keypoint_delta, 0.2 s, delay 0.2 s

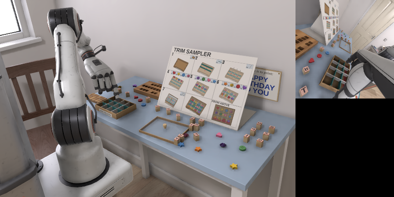R -243 549 1228, 6 99 -8, 64 -10 -76, 100, tips 22 -16 175, 21 148 176, 8 62 106, -14 57 93, -30 56 84. Base. Camera 623, -4 43 90, 100 8 0

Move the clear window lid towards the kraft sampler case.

R529499475512497484480505521t500517502i500482502m500500500r500500499l500500500 B500500500
